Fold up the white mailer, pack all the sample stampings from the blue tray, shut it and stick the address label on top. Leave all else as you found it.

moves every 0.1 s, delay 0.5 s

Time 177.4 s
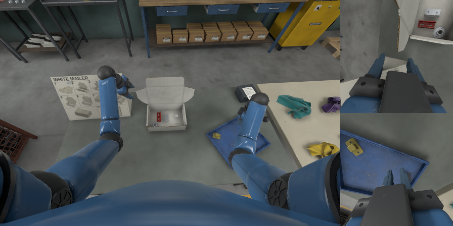C558 R612693353499600500552500585022e572644282 L441664389525592530505529405062e438637298 E500558

hold
hold
hold
R498519501500496500503
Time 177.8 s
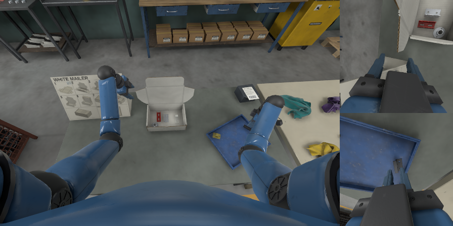C558 R627694350499600500559501581022e581640285 L441664389525592530505529405062e437637298 E500558

R496537502500493500500
R497533501500495500500
R499518500500498500478
R500508500
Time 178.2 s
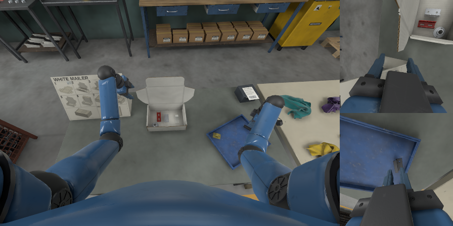C558 R628694350500600500559500581022e582640285 L441664389525592530505529405062e438637298 E500558

R500504500
hold
hold
hold
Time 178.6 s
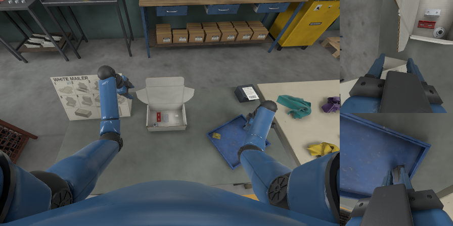C558 R626706350500600500554501584025e581640285 L441664389525592530505529405062e438637297 E500558

hold
hold
R497482500
R491467501500501500500
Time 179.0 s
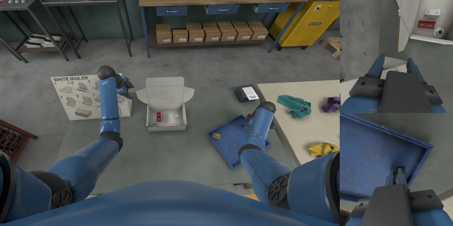C558 R627708351500600500553501585012e581639286 L441664389525592530505529405062e438637298 E500558

R473472504500505500500
R455485507500509500500
R447490510500510500500
R446491511500510500500
R447492510500510501500
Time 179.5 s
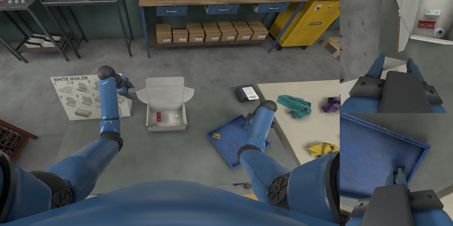C558 R626703351500600500554500584012e580640285 L441664389525592530505529405062e437637297 E500558

R447491509500510501500
R447491509500511501500
R447491510500511501500
R447491510500510501500
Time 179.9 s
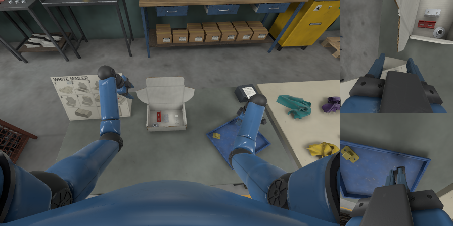C558 R607696354501600500564499577012e573643283 L441664389525592530505529405062e438637298 E500558

R447491510499510500500
R447491510500510500500
R448490510500510501500
R448490510500510501500
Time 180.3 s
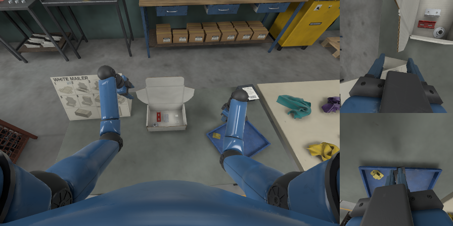C558 R583692359500600500576499565012e564645282 L441664389525592530505529405062e438637298 E500558

R448491510500510501500
R447492509500511500500
R447493510500513500500
R447495510500515501500
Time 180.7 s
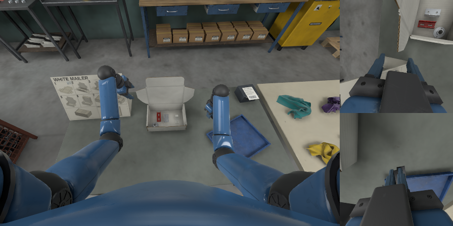C558 R560688363501600500585499553012e556645284 L441664389525592530505529405062e438637297 E500558

R448497510500516501500
R450501509501514500500
R451504509501512500500
R453506509500511501500
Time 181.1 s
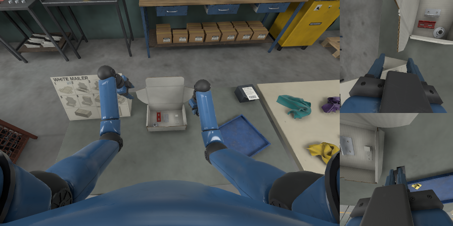C558 R536684367501600500593500538012e548642289 L441664389525592530505529405062e438637298 E500558

R457507508500510501500
R474504505
R491501501
R500499500
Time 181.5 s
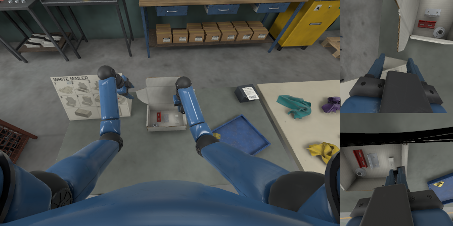C558 R514684371501600500599499517012e539637295 L441664389525592530505529405062e438637297 E500558

hold
hold
hold
R501522500
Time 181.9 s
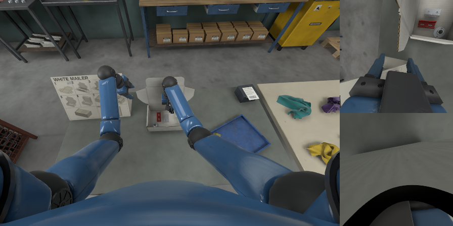C558 R499687374500600500600500505012e530631301 L441664389525592530505529405062e438637297 E500558

R502542500
R502545500
R501537500
R501525499
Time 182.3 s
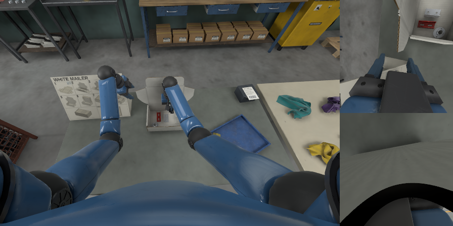C558 R499687374500600500600500506012e530631301 L441664389525592530505529405062e437637298 E500558

R501513499501501500514
R500506500500501500510
R500503500500500500500
hold
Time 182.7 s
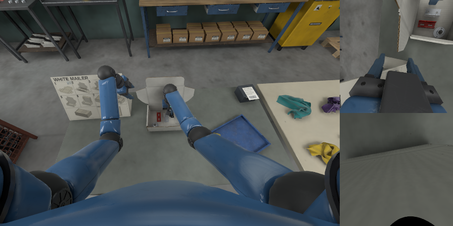C558 R500703374500600499600500506012e530630302 L441664389525592530505529405062e438637297 E500558

hold
hold
hold
hold
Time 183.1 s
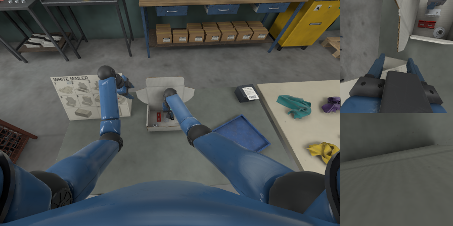C558 R500708375500600500600500505012e530629303 L441664389525592530505529405062e438637298 E500558

hold
R500476499
R500453499
R501447499500499500500
R505452497500498500500
R519469490499492500500
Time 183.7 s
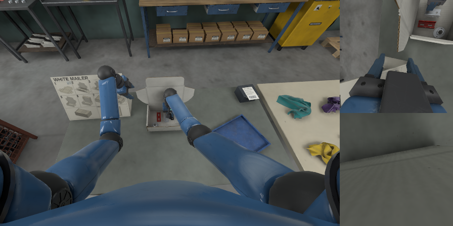C558 R500709375500600500600500505022e530629303 L441664389525592530505529405062e438637298 E500558

R534487484499485500500
R541495481499481500500
R541497480500481499504
R541499480500481499500
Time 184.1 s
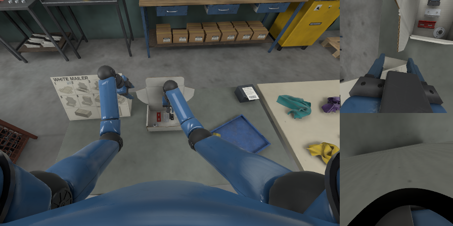C558 R500690374500600501600500506022e531632300 L441664389525592530505529405062e438637298 E500558

R540501479499481500510
R540503480499481500500
R540505481500481499503
R539506481500482499500
